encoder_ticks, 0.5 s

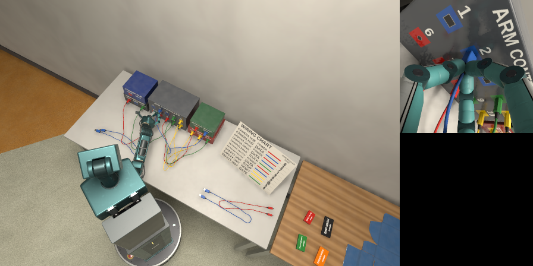R joints 45 18 85 25 -54 51, 507 -441 916, 41 -84 -35, -70 -54 47, 3, tips 0 -10 152, 6 4 150, -10 6 151. Torso joints 680. Base. Camera -364 -35 2449, 34 -33 -88, -58 -81 8
2565,2258,3016,2330,1436,2628,3,0,-10,152,6,4,150,-10,6,151,680,0,0,2048

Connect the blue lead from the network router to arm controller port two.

2567,2266,3002,2337,1447,2616,0,0,-6,150,3,2,149,-4,2,149,680,0,0,2048
